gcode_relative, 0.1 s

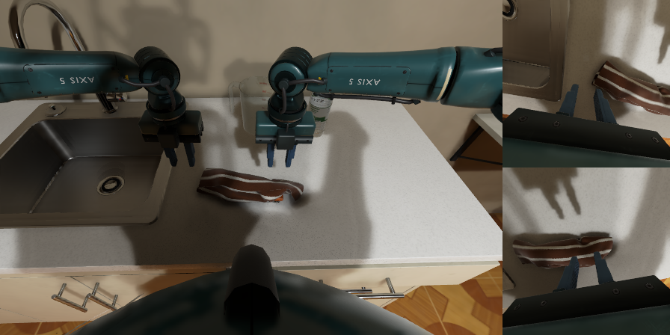R 481 -63 1013, 2 1 -100, 0 -100 -1, 29. L 484 157 1011, 0 1 -100, -1 -100 -1, 30. Base. Head 0 48. Camera 108 0 1404, 67 0 -74, 0 -100 0

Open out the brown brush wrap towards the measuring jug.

T1 G91 G1 X-5.0 Y-4.4 Z-1.2 A0.0 B-2.4 C0.0 S32.1
